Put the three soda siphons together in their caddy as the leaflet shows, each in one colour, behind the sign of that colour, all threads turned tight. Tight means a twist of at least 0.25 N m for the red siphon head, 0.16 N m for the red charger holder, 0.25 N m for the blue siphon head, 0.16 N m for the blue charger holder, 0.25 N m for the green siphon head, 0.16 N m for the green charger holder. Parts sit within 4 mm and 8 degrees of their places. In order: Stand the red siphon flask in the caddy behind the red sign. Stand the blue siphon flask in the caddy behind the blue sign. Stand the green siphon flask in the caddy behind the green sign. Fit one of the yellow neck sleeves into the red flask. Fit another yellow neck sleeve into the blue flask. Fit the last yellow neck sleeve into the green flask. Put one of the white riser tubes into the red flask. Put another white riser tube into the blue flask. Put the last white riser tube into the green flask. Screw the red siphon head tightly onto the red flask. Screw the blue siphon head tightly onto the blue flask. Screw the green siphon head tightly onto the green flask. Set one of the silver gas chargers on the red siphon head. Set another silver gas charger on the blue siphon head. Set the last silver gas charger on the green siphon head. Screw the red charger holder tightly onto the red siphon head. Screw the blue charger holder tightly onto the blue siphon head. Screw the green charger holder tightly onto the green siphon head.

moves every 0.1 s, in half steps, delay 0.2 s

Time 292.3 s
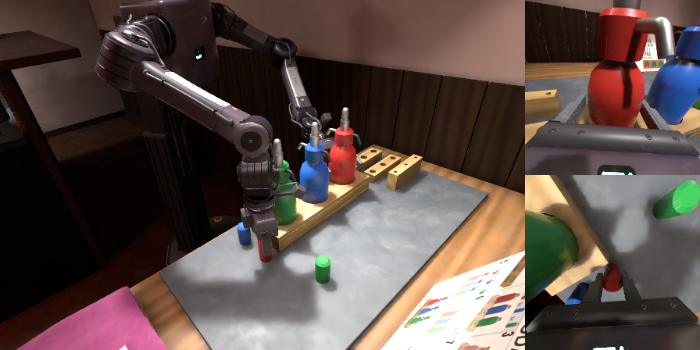C532 R491637380500600500523500403032e430527402 L552623441534523409406500465090e513559562

hold
R500494502
R500474502498498500500
R499450504498496500500
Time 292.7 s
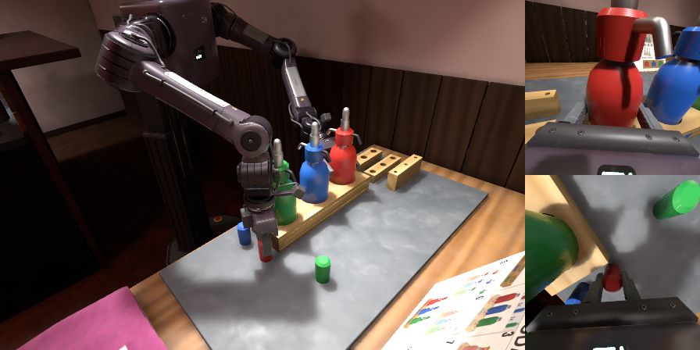C532 R491637380500600500523500403032e430527402 L551623441534523409406500465078e513559562

R499426506500494500500
R502408507500492502500
R506398508500490502500
R510396511500488500500
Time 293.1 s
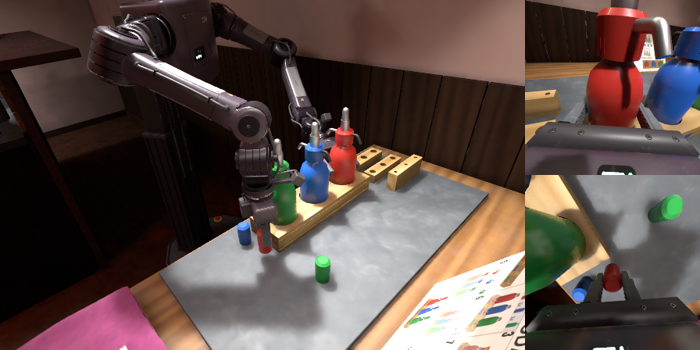C532 R491627380501600500526500403032e427523401 L551623441534523409406500465078e513559562

R515400516502488500500
R518402521501488502500
R523402524500486502500e524460512
R528404527500484500500e529448517
